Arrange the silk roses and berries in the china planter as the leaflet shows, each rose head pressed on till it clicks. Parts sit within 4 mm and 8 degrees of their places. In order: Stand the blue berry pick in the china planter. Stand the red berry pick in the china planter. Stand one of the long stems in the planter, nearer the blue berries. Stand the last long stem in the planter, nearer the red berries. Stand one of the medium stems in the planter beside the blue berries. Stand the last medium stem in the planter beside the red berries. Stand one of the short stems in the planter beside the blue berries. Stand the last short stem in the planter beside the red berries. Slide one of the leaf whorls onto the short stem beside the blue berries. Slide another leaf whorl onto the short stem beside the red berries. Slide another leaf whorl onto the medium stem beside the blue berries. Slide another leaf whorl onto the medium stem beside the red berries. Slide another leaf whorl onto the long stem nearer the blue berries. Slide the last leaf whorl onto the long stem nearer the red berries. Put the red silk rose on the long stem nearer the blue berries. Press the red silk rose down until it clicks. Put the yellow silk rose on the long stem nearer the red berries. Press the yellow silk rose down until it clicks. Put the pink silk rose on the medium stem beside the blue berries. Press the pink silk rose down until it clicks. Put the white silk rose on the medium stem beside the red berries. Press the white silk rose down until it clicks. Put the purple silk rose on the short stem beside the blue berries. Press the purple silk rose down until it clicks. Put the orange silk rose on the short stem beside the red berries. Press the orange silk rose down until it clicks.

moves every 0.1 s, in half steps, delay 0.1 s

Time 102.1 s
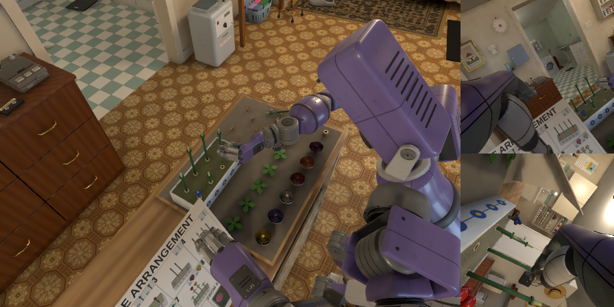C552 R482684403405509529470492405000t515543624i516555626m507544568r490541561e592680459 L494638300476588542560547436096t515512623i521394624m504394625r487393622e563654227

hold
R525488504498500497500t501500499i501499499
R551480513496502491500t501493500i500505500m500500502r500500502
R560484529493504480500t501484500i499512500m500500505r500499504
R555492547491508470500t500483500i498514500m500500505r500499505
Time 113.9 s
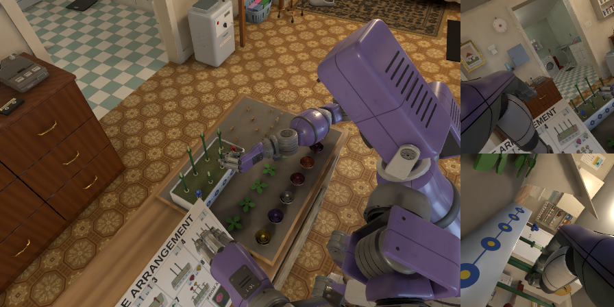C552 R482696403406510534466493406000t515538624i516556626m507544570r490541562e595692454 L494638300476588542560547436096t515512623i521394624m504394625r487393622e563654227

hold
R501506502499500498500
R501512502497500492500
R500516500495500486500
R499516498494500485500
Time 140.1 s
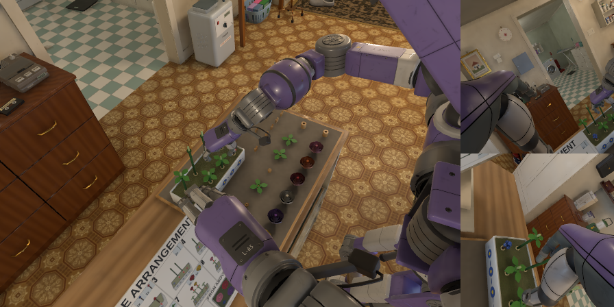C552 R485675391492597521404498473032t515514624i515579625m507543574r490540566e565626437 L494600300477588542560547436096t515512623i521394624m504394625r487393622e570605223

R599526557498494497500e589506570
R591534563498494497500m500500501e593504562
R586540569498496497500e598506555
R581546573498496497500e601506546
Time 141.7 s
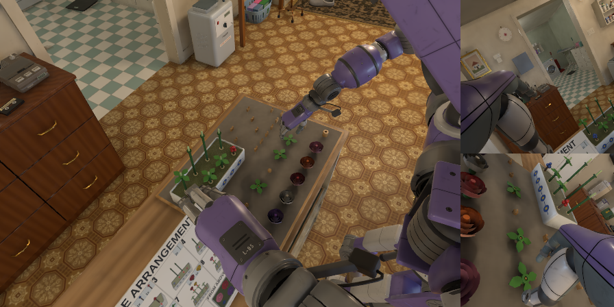C552 R544713440493599516408500462032t515514624i515579625m507543575r490540566e631628462 L494600300477588542560547436096t515512623i521394624m504394625r487393622e570604223

hold
hold
hold
R497514500t500505500i500495500e488502501
R497526500t500511500i500489500
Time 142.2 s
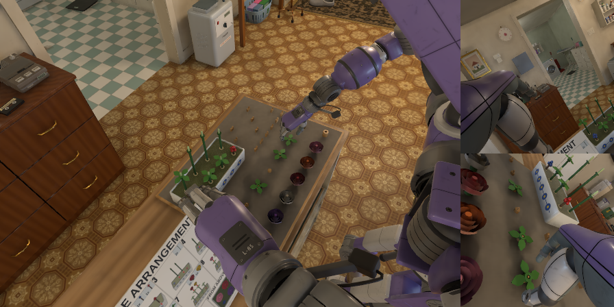C552 R544714440493598516408500462031t515514624i515579626m507543575r490540566e630629462 L494600300477588542560547436096t515512623i521394624m504394625r487393622e570604223

R497526500t500512500i500488500
R500518500t500503500i500497500m500500499
R498510501t500503499i500497499m500500498r500500499
Rt500503500i500498500m499500500r500500501
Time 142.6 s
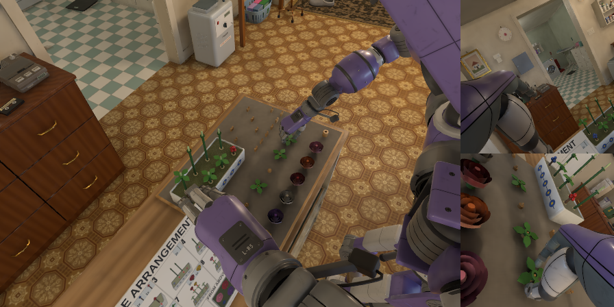C552 R544718440493598516408500462018t515523624i515570625m507543574r490540565e629631461 L494600300477588542560547436096t515512623i521394624m504394625r487393622e570605223

Rt500502499i500496499m499500500r499500500
Rt500501500m500500499r500500499
Rt500502500i500497500m500500498r500500497
Ri500498500m500500497
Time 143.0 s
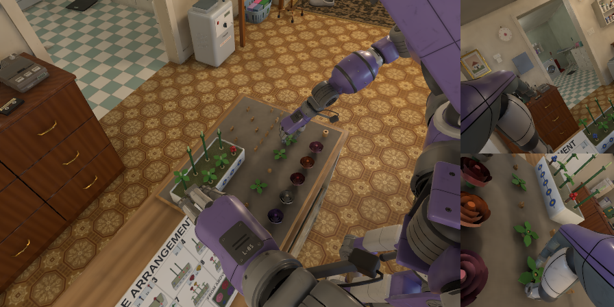C552 R544718441493598516408500462015t515524624i516567625m506543573r490540565e629631461 L494600300477588542560547436096t515512623i521394624m504394625r487393622e570605223

hold
R500496500t500503499i500497499
R500482500
R499462498
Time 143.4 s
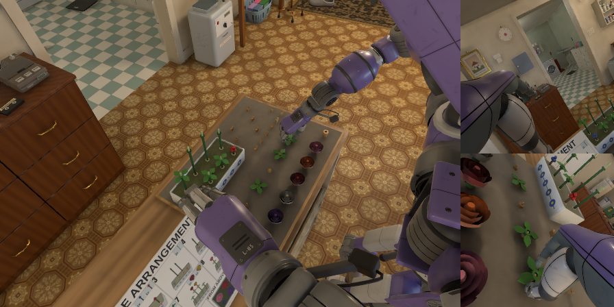C552 R544718440493598516408500462014t515525624i516566625m506543571r490540563e629631461 L494600300477588542560547436096t515512623i521394624m504394625r487393622e570605223

R485440493i500498500
R468424486500502500500
R444426476500504500500
R425428467500506500500
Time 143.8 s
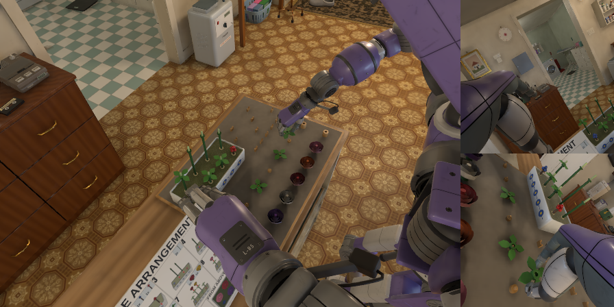C552 R537703438493598516407500463014t515525624i515566625m506543570r490540563e627627462 L494600300477588542560547436096t515512623i521394624m504394625r487393622e570605223

R420434463500508500500
R419434462500508500500e422490497
R417432463500506500500
R417434466500506500500 L500500500
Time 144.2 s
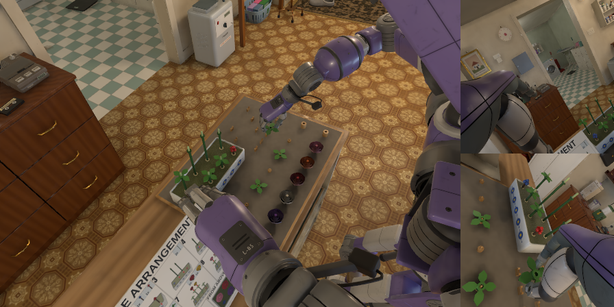C552 R520688430494598516405500468014t515525624i515566625m506543570r490540563e611625462 L494600300476588542560547436096t515512623i521394624m504394625r487393622e570604223

R415440467500508500500
R409442472500508500500
R403452481500508500500
R400464490501506502500
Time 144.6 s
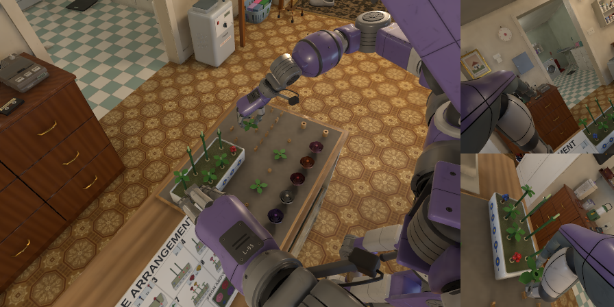C552 R504678424496599516404500473014t515525624i515566625m506543570r490540563e597623458 L494600300477588542560547436096t515512623i521394624m504394625r487393622e570604223

R397472497501506502500e415486460
R409486503501506502500e426488457
R432506504
R458524503501502502500
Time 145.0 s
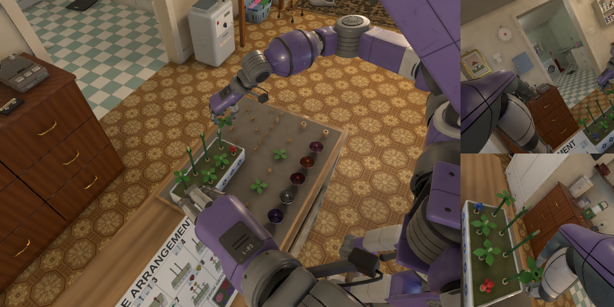C552 R483673424496599517403500477014t515525624i515566625m506543570r490540563e579621450 L494600300477588542560547436096t515512623i521394624m504394625r487393622e570605223

R485532503
R497518502
R501508502
R500504500
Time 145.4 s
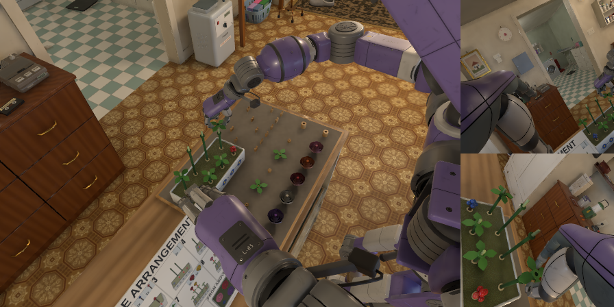C552 R480678424496598517403500478014t515525624i515566625m506543570r490540563e575623446 L494600300477588542560547436096t515512623i521394624m504394625r487393622e570604223

hold
hold
R500508500
R500514500
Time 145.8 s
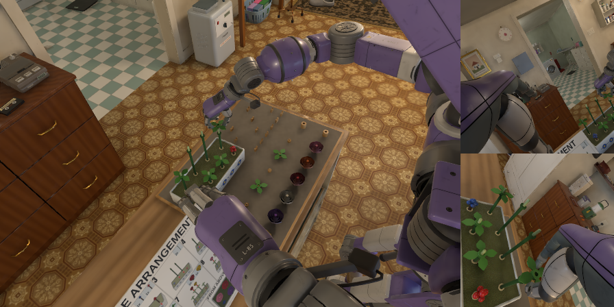C552 R480678424496598517403500478014t515525624i515566625m506543570r490540563e575624446 L494600300477588542560547436096t515512623i521394624m504394625r487393622e570604223

R500518500499500498500
R500516500
R499518498
R500520500
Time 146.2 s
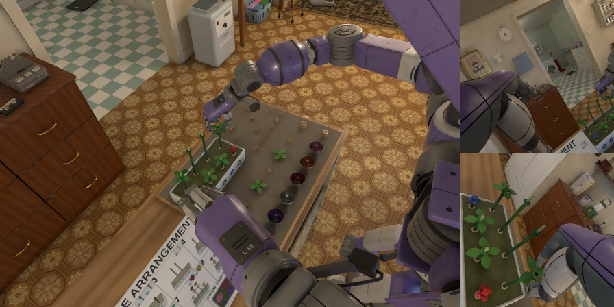C552 R480681424497599517403501478014t515525624i515566625m506543570r490540563e575625446 L494600300477588542560547436096t515512623i521394624m504394625r487393622e570604223

R500520500
R500516500
R500510500
hold
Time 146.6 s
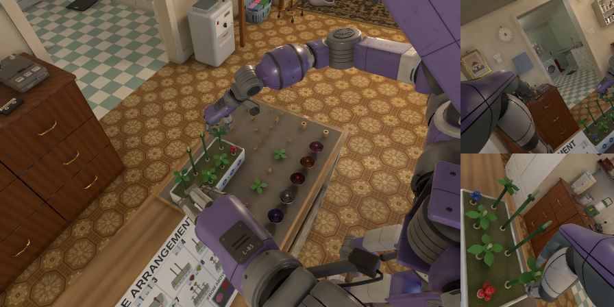C552 R480685424497599517403501478014t515525624i515566625m506543570r490540563e575627445 L494600300477588542560547436096t515512623i521394624m504394625r487393622e570604223

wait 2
Rt500501500i500498500
R500498500t500501500i500499500
Rt500499500i500501500
R499494498t500498500i500502500
